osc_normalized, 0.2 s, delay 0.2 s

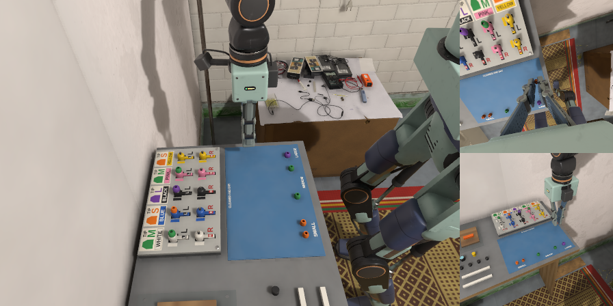R 458 113 53, 0 -1 -100, 15 -99 1, 9. Base. Camera 416 611 514, 11 -69 -72, -99 -13 -4

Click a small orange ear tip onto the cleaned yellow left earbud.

[0.301, 0.085, 0.026, -0.001, -0.001, 0.006, 0.88, 0.000, 0.000, 0.000]
